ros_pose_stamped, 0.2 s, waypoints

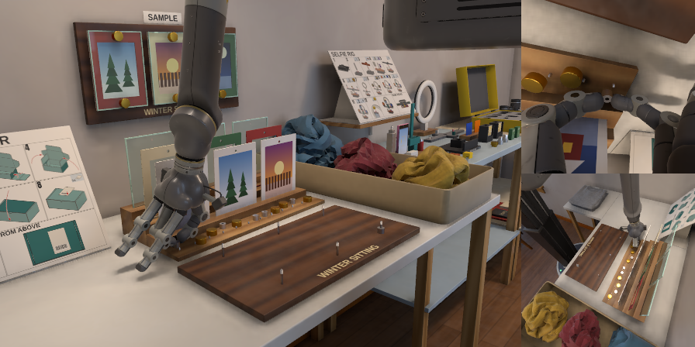R 635 2 22, 28 1 -96, 7 100 3, 9, tips 0 -18 158, 30 121 160, 0 14 161, -30 122 160. Camera 16 666 401, 50 -83 -25, -86 -51 -3
pose: {position: {x: 0.6354, y: 0.0016, z: 0.0222}, orientation: {x: 0.035, y: 0.990, z: 0.010, w: 0.139}}
gripper: {position: 0.0089}
thumb: {thumb_x: 0.0000, thumb_y: -0.0181, thumb_z: 0.1583}
index: {index_x: 0.0303, index_y: 0.1209, index_z: 0.1604}
middle: {middle_x: 0.0000, middle_y: 0.0141, middle_z: 0.1606}
ring: {ring_x: -0.0303, ring_y: 0.1217, ring_z: 0.1597}

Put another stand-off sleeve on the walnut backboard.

pose: {position: {x: 0.6354, y: 0.0014, z: 0.0214}, orientation: {x: 0.031, y: 0.990, z: 0.010, w: 0.139}}
gripper: {position: 0.0000}
thumb: {thumb_x: 0.0000, thumb_y: -0.0166, thumb_z: 0.1565}
index: {index_x: 0.0303, index_y: 0.1168, index_z: 0.1635}
middle: {middle_x: 0.0000, middle_y: 0.0108, middle_z: 0.1581}
ring: {ring_x: -0.0303, ring_y: 0.1170, ring_z: 0.1634}
